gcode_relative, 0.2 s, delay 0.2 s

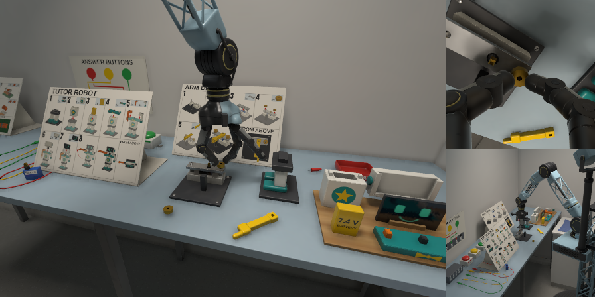R 715 -46 90, 3 -3 -100, 73 -69 4, 11, tips 0 -19 175, 30 120 161, 0 15 175, -30 117 164. Base. Camera 248 -341 369, 78 48 -41, 53 -85 0

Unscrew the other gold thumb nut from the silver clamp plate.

G91 G1 X0.3 Y0.3 Z0.2 A-0.3 B-0.3 C21.4 S0.0
